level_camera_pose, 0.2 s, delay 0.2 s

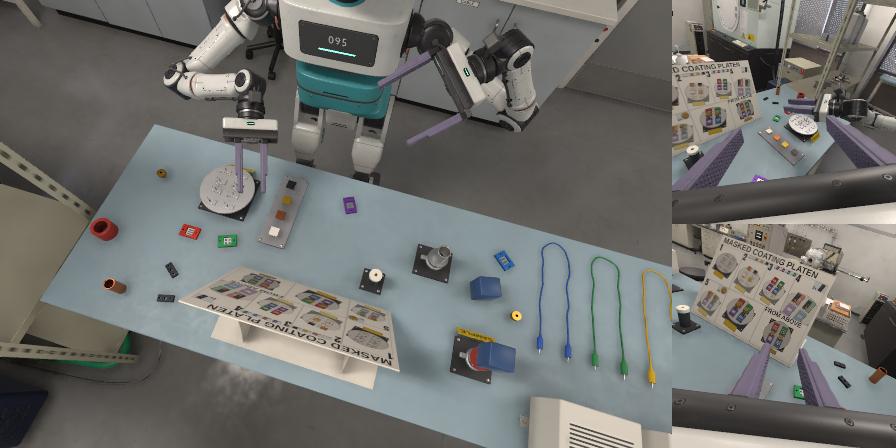R -174 734 414, 4 35 -94, -99 -14 -10, 42. L 158 570 516, -87 35 -35, -46 -33 83, 128. Base. Camera 910, 4 92 40, 100 -4 0
R457684354504535406401486490042 L540643379413535465454467583128 B500500500

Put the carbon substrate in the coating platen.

R460688353496545411400493500042
